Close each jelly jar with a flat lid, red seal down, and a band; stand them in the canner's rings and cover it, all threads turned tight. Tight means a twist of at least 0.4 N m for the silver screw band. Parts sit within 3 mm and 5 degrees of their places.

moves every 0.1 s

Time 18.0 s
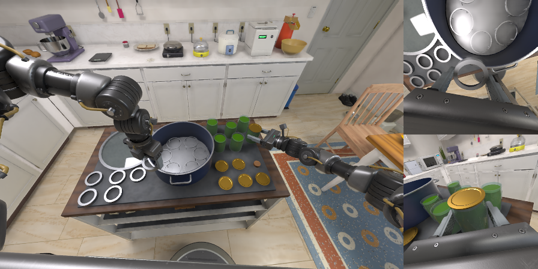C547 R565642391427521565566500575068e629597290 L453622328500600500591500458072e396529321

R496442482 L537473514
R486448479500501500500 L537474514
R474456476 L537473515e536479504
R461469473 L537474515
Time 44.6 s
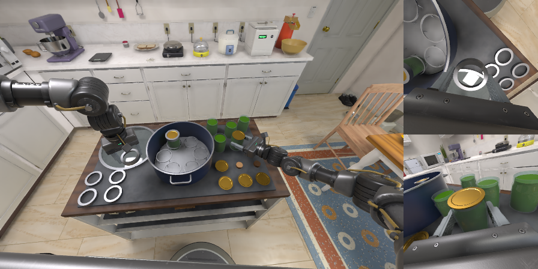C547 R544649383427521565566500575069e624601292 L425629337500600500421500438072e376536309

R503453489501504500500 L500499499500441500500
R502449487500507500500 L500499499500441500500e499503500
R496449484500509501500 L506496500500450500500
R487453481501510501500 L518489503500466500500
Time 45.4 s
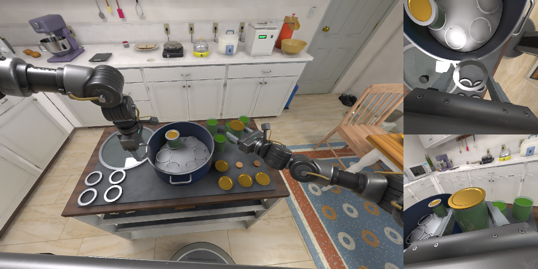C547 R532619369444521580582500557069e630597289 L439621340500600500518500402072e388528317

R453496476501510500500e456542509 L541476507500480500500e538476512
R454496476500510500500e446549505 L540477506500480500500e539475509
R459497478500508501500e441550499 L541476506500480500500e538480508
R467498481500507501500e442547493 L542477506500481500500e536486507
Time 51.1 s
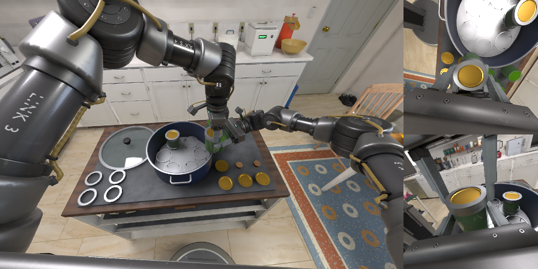C547 R508617352410521461460499591069e602572321 L510609353500600501496499600072e461513321

R500498498500480500500 L499501499499557501500e501501500
R500499498500480500500 L499501499499557500500e501500500
R500499498500480500500 L499501499500558500500e498502502
R501499498500480500500 L499501499500558500500
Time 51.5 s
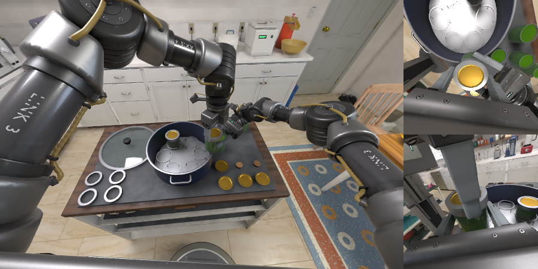C547 R508617351425521437436499576069e583568327 L510609353500600500569500572072e461513321

R501498498499481499500 L499501499500554500500
R501498498499488500500 L499500499500535500500
L500501498500515500500
hold
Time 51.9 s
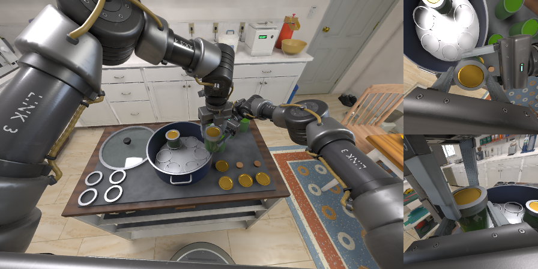C547 R508617352433521429427499568069e573569328 L510609354501600501594499534072e462511320

hold
R501498496499493500500
hold
hold
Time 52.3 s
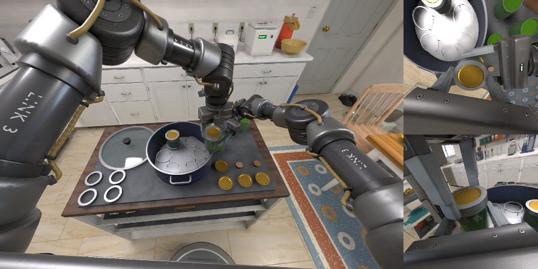C547 R508617352433521428427499568069e572569328 L510609354501600501594499535072e462511320

R501499496499493500523 L501501496499507501500
hold
hold
hold
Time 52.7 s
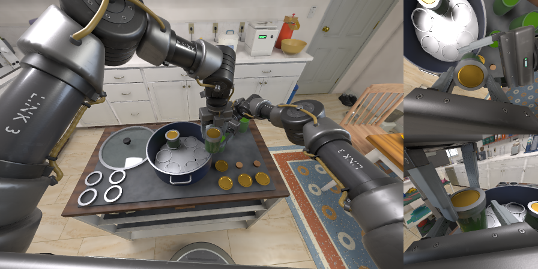C547 R508616352436521426424500565092e569569328 L510610353499600500596501528072e463511319

hold
hold
R502501500500504500500 L500498500
R504501502500512500500
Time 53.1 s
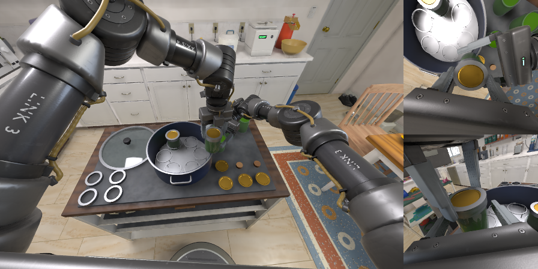C547 R508617351436521426424500565092e570569328 L510610353500600500596500529072e463511319

R507500504500518501500
R507499505500521500500
R507499505500521500500
R506499505500521500500
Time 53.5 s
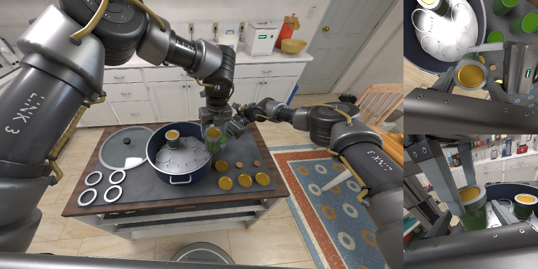C547 R510617353419521445444500583092e590569325 L510610353500600500596500529072e463511319

R511500507500517499500
R520499510501510498500
R527504511502507496500 L496498503500496500500
R529514508504510491500 L490498511500490500500
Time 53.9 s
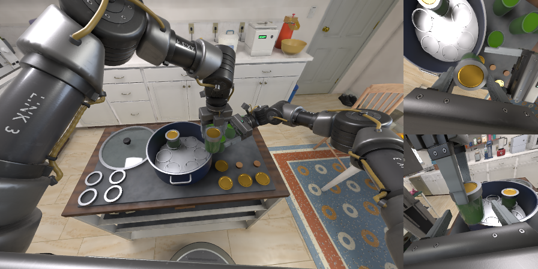C547 R516617357411522459458500591092e603569321 L510610353500600500596500529072e463511320

R523526501504513487500 L484499517500484500500
R510534492504513486500 L483499518500481500500
R501541486503514486500 L482497518501480500500
R497542485503514486500 L481496520501481500500
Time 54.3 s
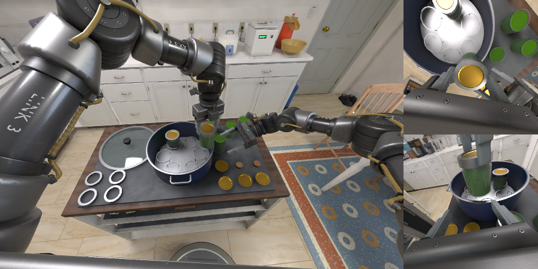C547 R523631355412542479477501597092e614569315 L503609361500600500585500553072e458513322

R497542486503514486500 L481498519500481500500
R497543487502514485500 L482499519500481500500
R499541490501513486500 L482498519501481500500
R499537494500510489500 L483498519501481500500
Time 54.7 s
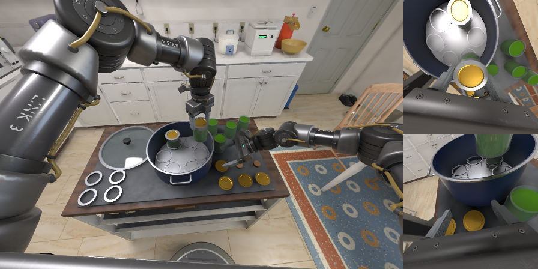C547 R522648350419559497496500600092e618574312 L496609369500600500568500574072e455516324

R499526497500507492500 L482499519500481500500
R499513498 L482499519500481500500
L482501519501481500500
L484505518501481500500e495520508
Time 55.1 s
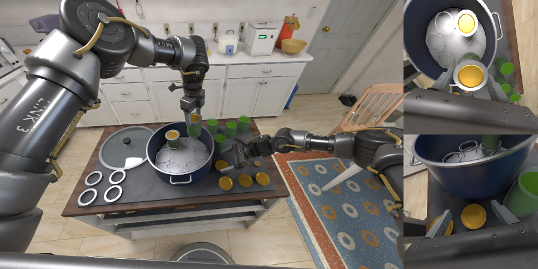C547 R522655349423564502503500600092e617576312 L489609375500600500548500588072e453520326

L486510516500481500500e496524508
L488516513500481500500e498523507
L491520509500481500500e499519505
L494523505500480500500
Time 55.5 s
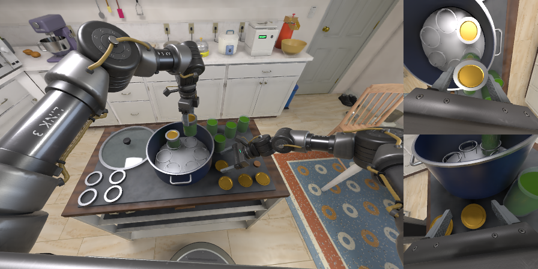C547 R522655349423564502503500600092e617576312 L483616382500600500519500598072e452530329

L497523502501481500500
L499524500501481500500
L500524500500483500500
L500524500500485500500
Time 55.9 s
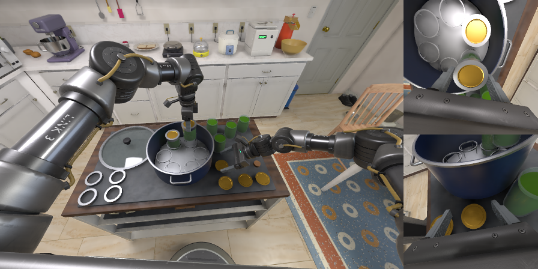C547 R522654349423564502503500600092e617576312 L482627383500600500492500600072e452538331

L501517500500490500500
L500508499
hold
hold
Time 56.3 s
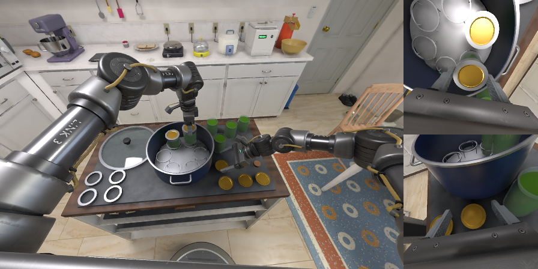C547 R522655349423564502503500600092e617576312 L482632383499600500483500599072e452542331

hold
hold
hold
R499508499500500500488 L501505500500492500500
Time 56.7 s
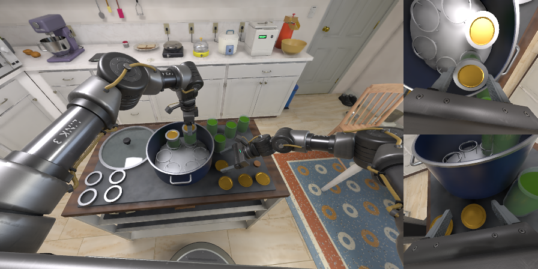C547 R522655349423564502503500600092e617576312 L482632383500600500483500599072e452542331

R499517499 L502512500500484500500
R499520499 L501518500500481499500
R500516500 L500518500500482500500
L500516500500487500500
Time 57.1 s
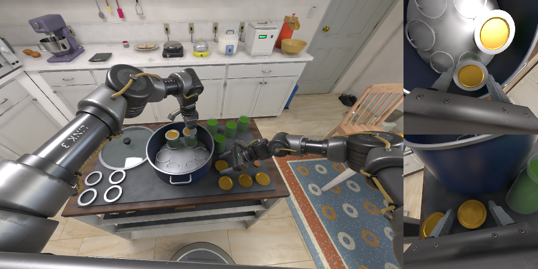C547 R522662349423564502502500600080e614580312 L482639383500600500458500591072e453549331

R500503499 L501514499500493500500
L500508499
hold
hold
hold
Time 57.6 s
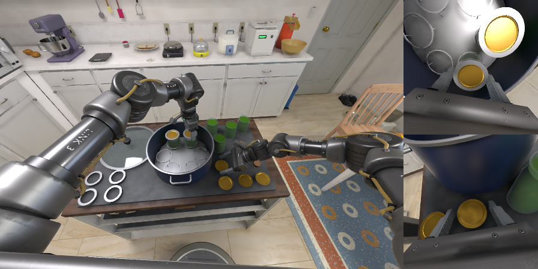C547 R522662349423564502503500600080e614581312 L482643383500600500455500589072e454552331

hold
hold
L500498499
hold
L500498499
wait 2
R500499499500500500484 L500499499500500500511
hold
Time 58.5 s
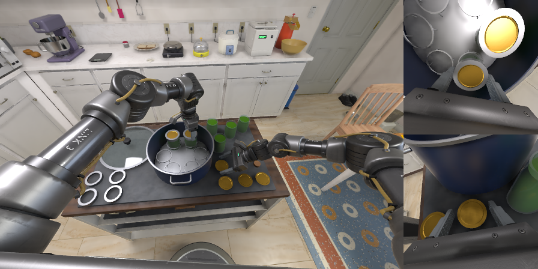C547 R522662349423564502503500600080e614581312 L482643383500600500455500589076e454552331

hold
L500500500
R500500501500500500496
hold
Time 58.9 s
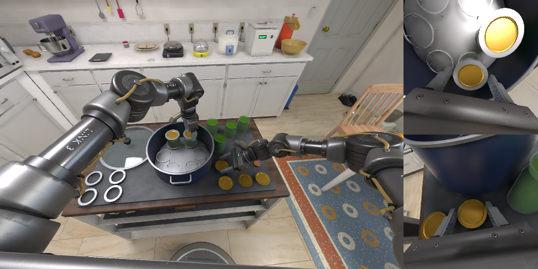C547 R522662349423564502503500600066e614581312 L482643383500600500455500589083e454552331

R500495501500501500500 L500495499
R501485502500503500500 L499486499501499500500
R503473506500507500500 L494476497501494500500
R506464510500513500500 L486468492500487500500
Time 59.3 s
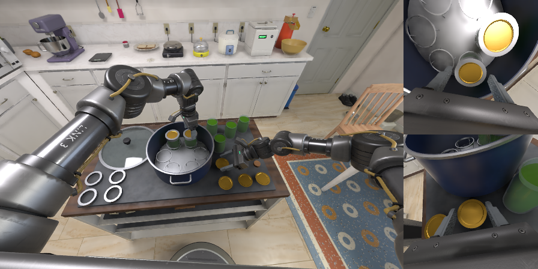C547 R522658350424564504505500600066e617578311 L482639383500600500454500589083e451548332

R510461516500518500500 L476470486499482500500
R513463521500519500500 L466480481500480500500
R517468528500520500500 L460491477500480500500e439485499
R519474533500520500500 L457497476500480499500e441489496
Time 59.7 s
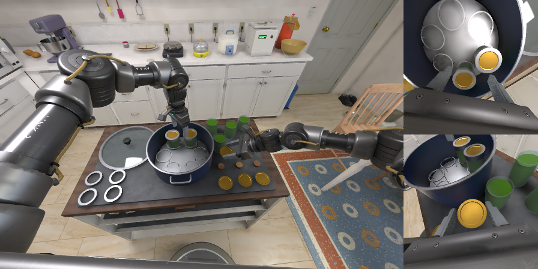C547 R528642359428564525533500594066e624572308 L469629375500600501431499572083e430540332

R520481533500517500500 L458500476499480499500e448490493
R519487530501514500500 L458501475499479500500e452493491
R514492522501509500500 L459500475499480500500e452494488
R507496510 L459500475500480500500
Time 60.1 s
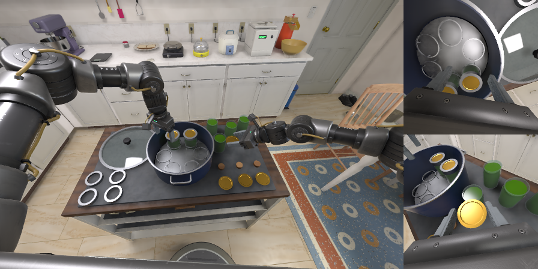C547 R535636371434564539551500586066e626569307 L453629365500600500413500550083e410537328

R502499503500501500500 L457500476500480500500
L458500476499480500500
L458500476499480500500
L459500476500480500500e461494478
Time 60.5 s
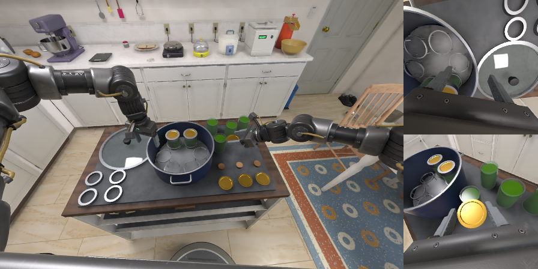C547 R535636372434564540552500586066e627569307 L436629355500600500403500523083e391538320

L458501476500480500500e463491476
L458502475499480500500
L460508476499480500500
L461515478500480500500
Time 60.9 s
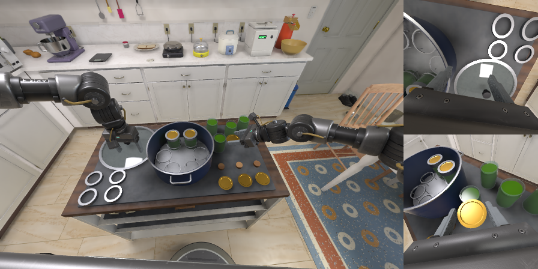C547 R535636372434564540552500586066e626569307 L421630346500600500400500498083e376537310

L465524480500480500500
L469531482499480500500
L473536484499480500500
L474538485500479500500
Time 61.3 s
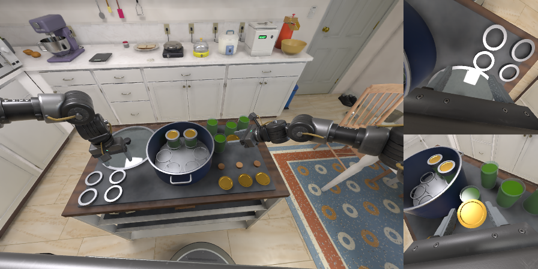C547 R535636372434564540552500586066e626569307 L406642337501600500406500467083e366545301

L476535487500482501500
L479531488500486500500
L486521492501492500500
L493510496
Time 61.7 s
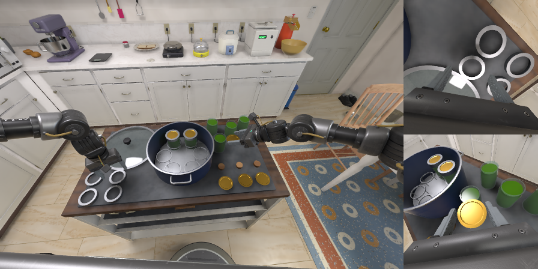C547 R535636372434564540552500586066e627569307 L398655332500600500415500448083e361553296

L499502499
hold
hold
hold
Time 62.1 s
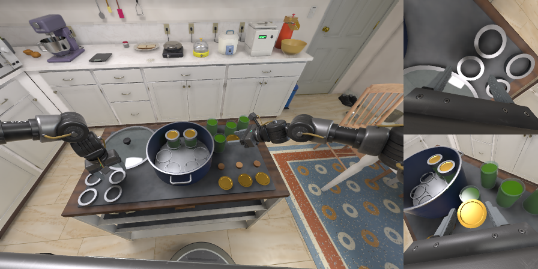C547 R535636372434564540552500586066e626569307 L397655332500600500415500448083e360553296

hold
hold
L501500501
hold
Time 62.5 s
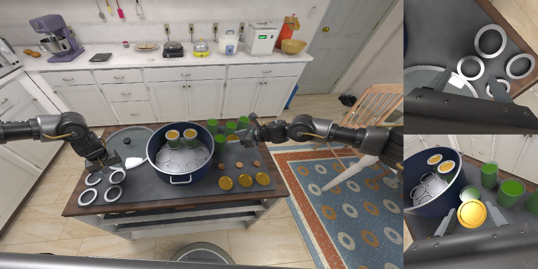C547 R535636372434564540552500586066e626569307 L398655332500600500415500448083e361553296

hold
hold
R489501506 L500508500
R478504513 L500516501
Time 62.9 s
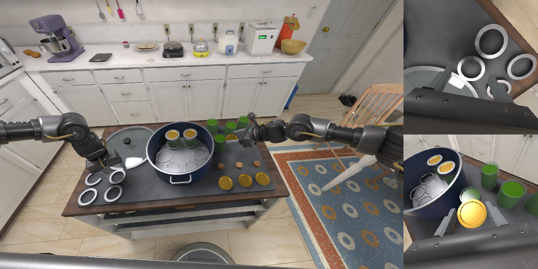C547 R534636373434564540552500586066e625569308 L398656332500600501415500448083e361554296

R468506520 L499522501499500500500
R466508523 L499522502
R474512517 L499518500
R486514508 L500513500
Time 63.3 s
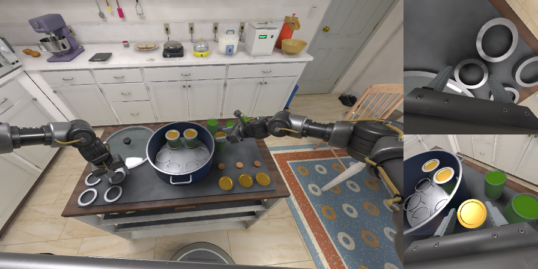C547 R521640380434565539552500586066e613572315 L398666332500600499415500448083e363559298

R496510502 L501506499
hold
hold
hold
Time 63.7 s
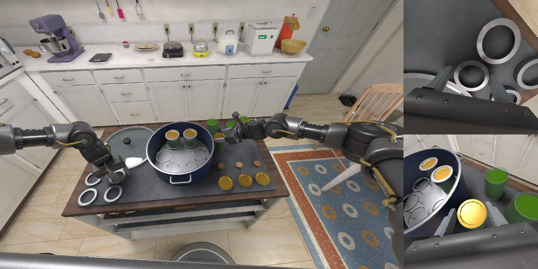C547 R520642381434564540552500586066e611574316 L398666332500600500415500448083e363560298

hold
R500499500500500500515 L500500500500500500460
L500500500500500500460
L500500500500500500460
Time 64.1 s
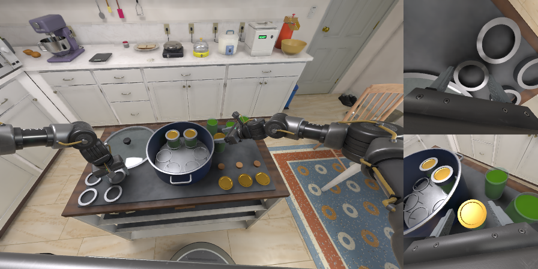C547 R520642381434564540552500586077e611574316 L398667332500600500415500448076e363560298

L500500500500500500460
L500500500500500500490
L500500500500500500490
R500503500502500503500 L500495500500500500490
R499509500505500508500 L500486500
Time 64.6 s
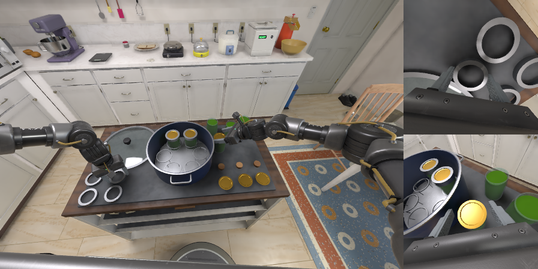C547 R520643381433562541552500586081e612575315 L398665332500600500415500448072e363560298

R499514500508500513500 L502475500500497500500
R499515500509500515500 L504467500500491500500
R500514500510500515500 L507464501500485500500e497480499
R500514501510500515500 L509464501500483500500
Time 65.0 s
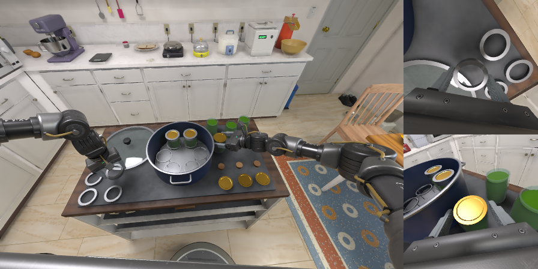C547 R519648381422542547551500586081e613588309 L399652333500600500423501436072e361553297

R500514501510500515500 L512466502500482500500
R499515501509501515500 L516467502499481500500
R499511500507501512500 L519468503499481500500
R500506499504500506500 L520468503500482500500
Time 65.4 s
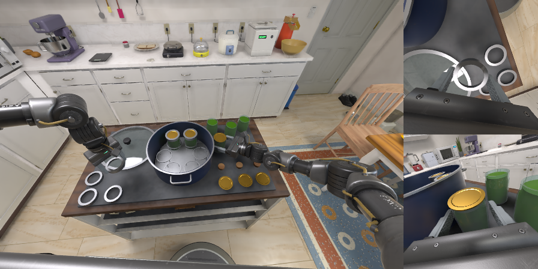C547 R519654382416521551552501585081e610602303 L406639334500600500443500418072e363547298

L519470503500483500500e512480510
L518473502500484500500e513477510
L513481502500488500500e510480507
L506491501500494500500
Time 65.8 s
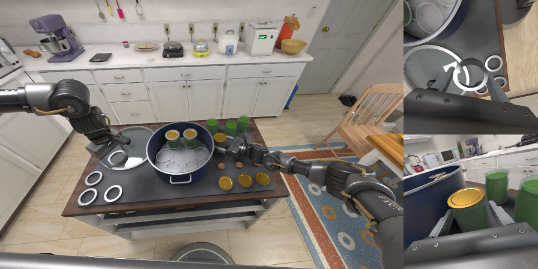C547 R519654382416521550552500586081e609603303 L412629335500600500460500408072e367538302

L501498500
hold
hold
R500500500500500500460
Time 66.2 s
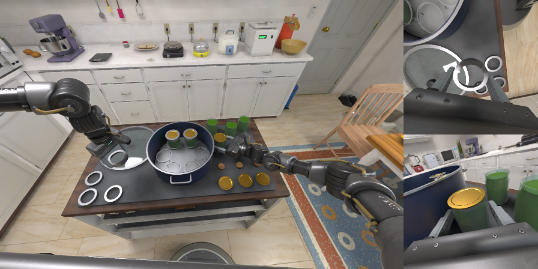C547 R520654382416521550552500586081e609603303 L412629335500600500460500408072e367538302

R500500500500500500460
R500500500500500500460
R500500500500500500460
R500498500500500500490 L500500500500496500500
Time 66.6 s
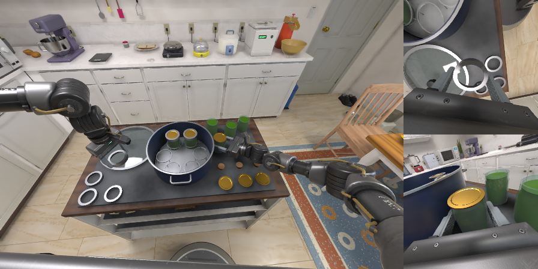C547 R519654382416521550552500586069e609603303 L412629335500600500460500408072e367538302

R502491499500500500490 L500500500500477500500
R504481497500501500490 L502499500500459500500
R509467495501503500500 L513493502500462500500e510490508
R514457491501505501500e530476494 L526486503500475500500e521480516
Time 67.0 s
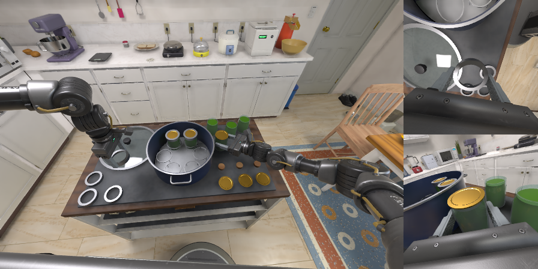C547 R522645380418522553554500584069e615599302 L416628336500600500504500400072e369537302

R518450490501508501500 L539480505500483500500e528480521
R519450488500511501500 L546477506500483500500e534481523
R512451484500513501500 L549476508500481500500e541474523
R503453480501514501500 L549476508500480500500e543473521
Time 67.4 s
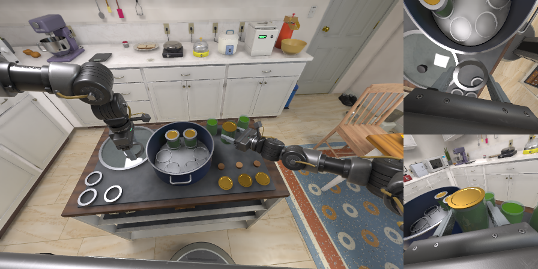C547 R528628376426521564565500576069e627590297 L431620339500600500526500403072e381528312

R487464473501514500500 L549476507500481500500e541477518
R473476469501513500500 L548476507500481499500
R462489467500513501500 L549476508500481499500e543479512
R459495469501512501500 L548476508500480500500e546475509
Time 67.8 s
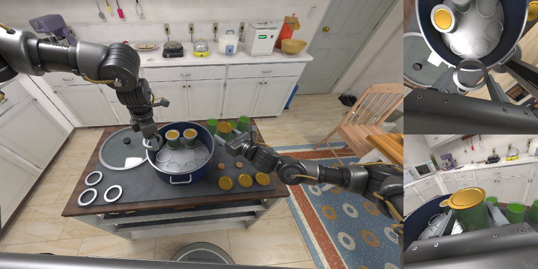C547 R518617363442521579581500559069e625595296 L454609343500600500554500416072e399519319

R464500473500510501500 L548476508500481500500e547477507
R473500479500508501500 L550477507500481500500
R484500488500505501500 L551480508500481500500
L552483508500480500500e549490504
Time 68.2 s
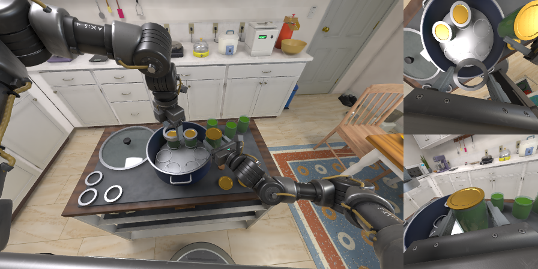C547 R509618356450521584586500551069e610611296 L474600347500600499575500434072e419512323

L553487508501481500500e552488500
L554490509501481500500e553493499
R500499499501500500500 L554494508501481499500e553502500
L552497508500481499500
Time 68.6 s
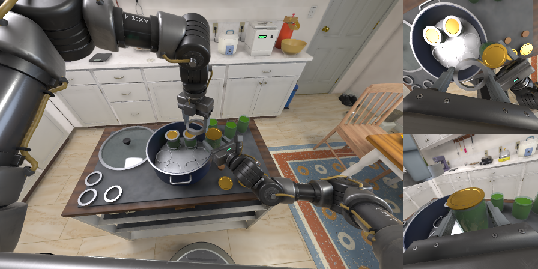C547 R509618356450521584586500551069e609612295 L496596351500600500590500457072e440510323

L546500507500484499500
L538502506500487500500
L525504504501492500500
L513505501
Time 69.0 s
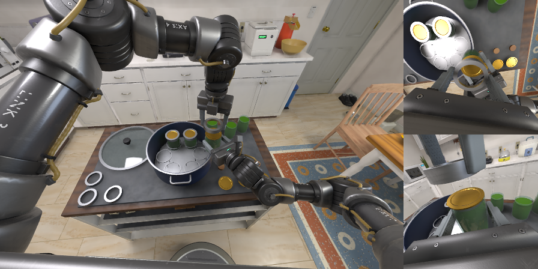C547 R509618356450521584586500551069e608612295 L510598353500600500596500472072e457514322

L503505500
L500504500
L499502500
hold
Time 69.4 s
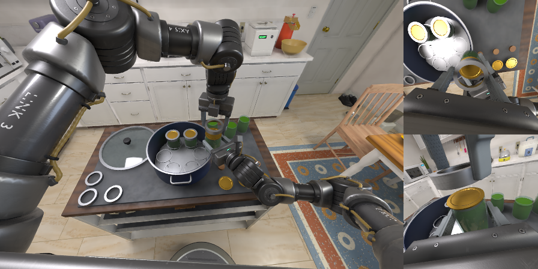C547 R509618356450521584586500551069e609612295 L510599353500600500596500472072e458515323

hold
hold
hold
hold
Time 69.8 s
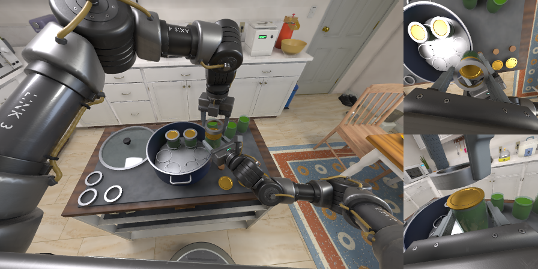C547 R509618356450521584586500551069e609612295 L510599353500600500596500472072e458515323

L500510499
L500519498
L500523499
L500518500
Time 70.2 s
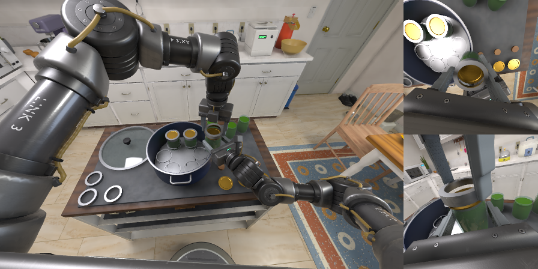C547 R509618356450521584586500551069e609612295 L510606353500600500596500472072e458519324

L500510500
hold
hold
hold
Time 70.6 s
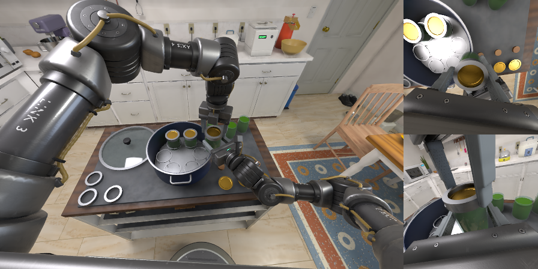C547 R509618356450521584586500551069e609612295 L510608353500600500596500472072e458521325

L499500499
hold
hold
R500498499 L500502500
